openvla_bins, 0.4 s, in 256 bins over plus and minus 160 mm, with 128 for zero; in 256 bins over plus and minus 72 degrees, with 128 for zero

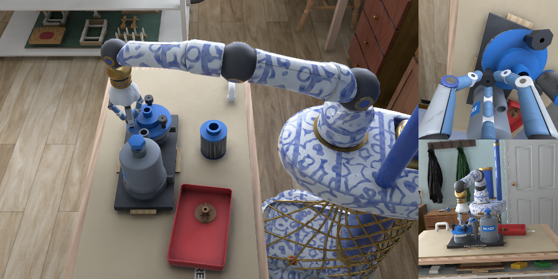R -247 -68 1223, -1 62 78, 98 17 -12, 23, tips 0 -20 146, 16 10 146, -16 9 147. Base. Camera 1874, 0 -62 -78

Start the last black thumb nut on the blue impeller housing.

127 126 127 128 127 127 51 128 122 129 133 132 129 122 132 129 128 128 128
